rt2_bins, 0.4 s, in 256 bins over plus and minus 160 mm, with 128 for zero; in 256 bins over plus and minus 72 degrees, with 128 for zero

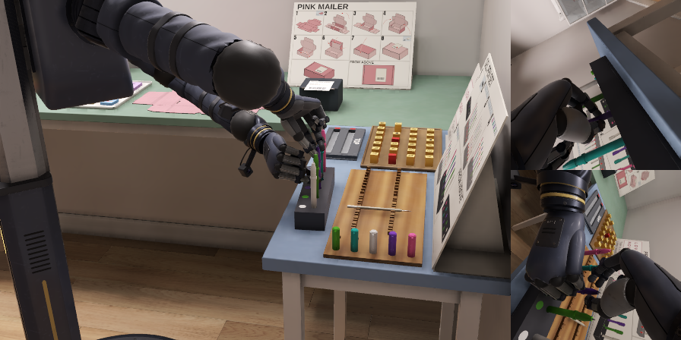R 442 -261 129, 36 -35 -86, 70 72 1, 20, tips 14 29 124, 24 64 125, 6 64 125, -10 40 66, -22 39 59. L 445 -261 67, 70 -66 -26, 69 72 0, 0, tips 15 -39 124, 16 -57 125, 6 -44 69, -10 -40 60, -21 -40 55. Base. Camera -205 -1308 615, 40 83 -39, 89 -45 -5

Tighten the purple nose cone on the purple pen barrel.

0 128 127 128 128 130 151 202 128 128 128 128 128 128 128 128 128 128 128 128 128 128 128 128 128 128 128 128 128 255 128 128 128 128 128 128 128 128 126 128 128 127 128 127 126 128 128 128
